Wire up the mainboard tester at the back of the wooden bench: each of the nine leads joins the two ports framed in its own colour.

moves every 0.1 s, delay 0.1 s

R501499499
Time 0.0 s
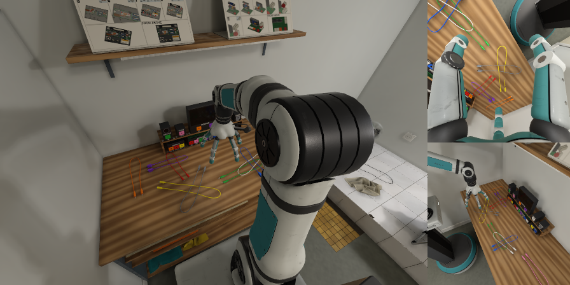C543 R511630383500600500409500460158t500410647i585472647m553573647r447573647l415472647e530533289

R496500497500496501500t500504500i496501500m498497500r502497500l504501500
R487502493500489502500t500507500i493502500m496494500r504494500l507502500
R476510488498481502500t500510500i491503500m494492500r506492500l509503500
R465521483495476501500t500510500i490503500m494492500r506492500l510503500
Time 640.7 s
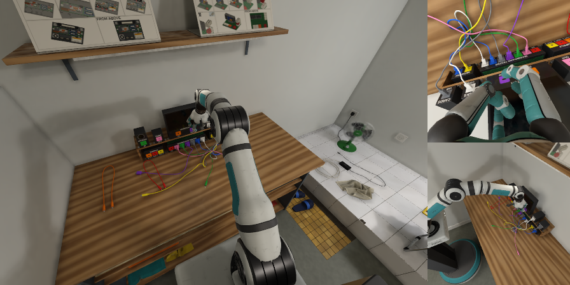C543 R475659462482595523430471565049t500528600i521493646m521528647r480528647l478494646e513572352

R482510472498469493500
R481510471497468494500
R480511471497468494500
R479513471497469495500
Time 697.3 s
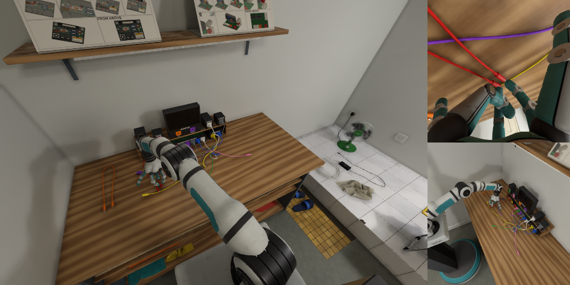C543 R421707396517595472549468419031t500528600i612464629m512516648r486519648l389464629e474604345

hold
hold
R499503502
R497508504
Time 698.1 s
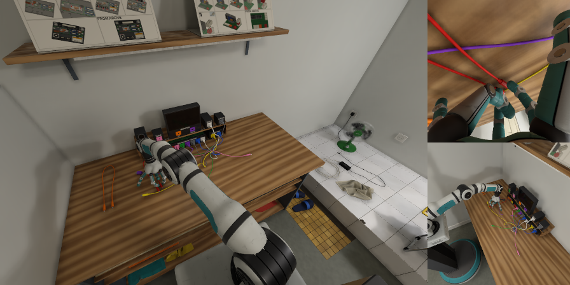C543 R420712397517595472549468419036t500528600i612464629m515520647r485520647l389464629e473611345

R501501499
hold
R501500499
hold
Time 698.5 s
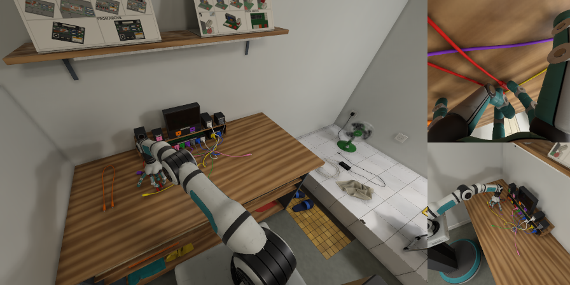C543 R420713397517595472549468419036t500528600i612464629m515520647r485520646l389464629e473612345

hold
hold
Rm497496500r503496500
hold
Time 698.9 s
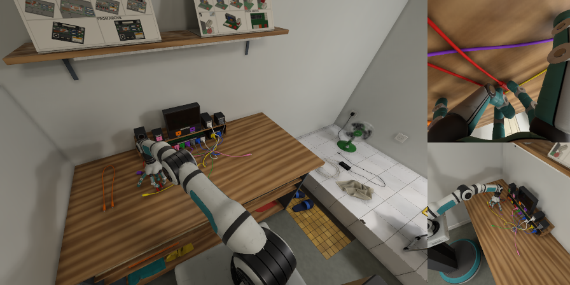C543 R420713397517595472549468419035t500528600i612464629m515520647r486520646l389464629e473612345

hold
Rm497496500r503496500
Rm497496500r503496500
Rr503496500
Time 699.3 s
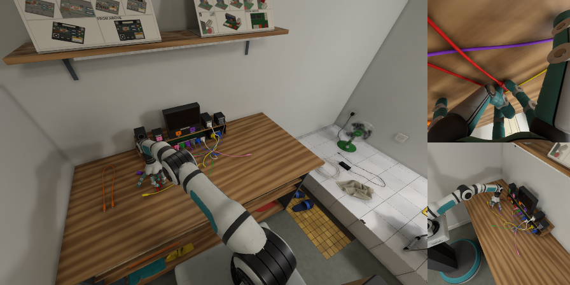C543 R420713397517595472549468419030t500528600i612464629m512517648r488516647l389464629e473612345

Rm496496500r503496500
Rr504497500
Rm495497500r505497500
Rm494498500
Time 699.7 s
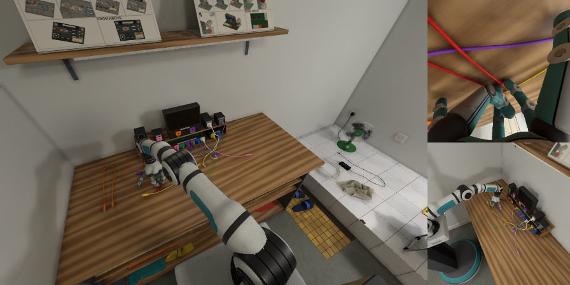C543 R420713397517595472549468419026t500528600i612464629m511514649r489514648l389464629e473612346

Rm493498499r506498500
hold
hold
hold
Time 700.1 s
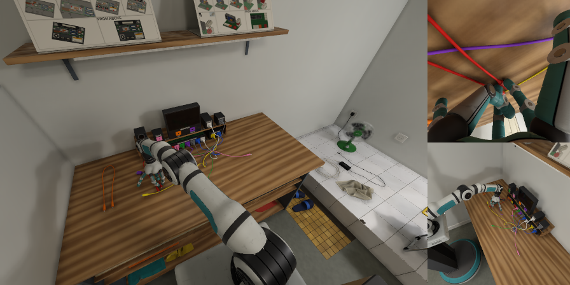C543 R420712397517595472549468419026t500528600i612464629m511514650r489513650l389464629e473612346

hold
R502501499
R502500499
hold
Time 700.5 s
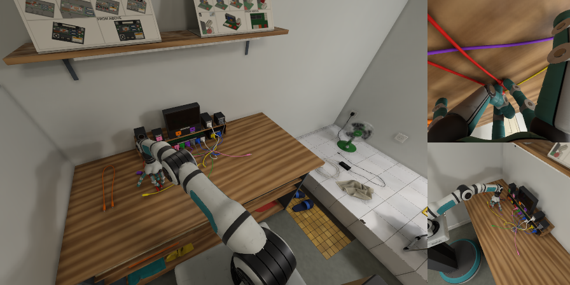C543 R420712397517595472549468419025t500528600i612464629m511514650r489513650l389464629e473612346

R502499500
hold
R502498499
hold
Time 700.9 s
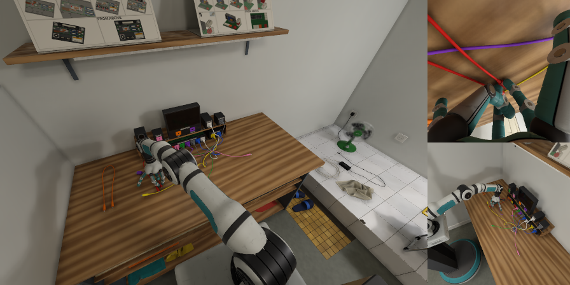C543 R420712397517595472549468419025t500528600i612464629m510514650r489513651l389464629e473611346

hold
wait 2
R501498500
R501497500
hold
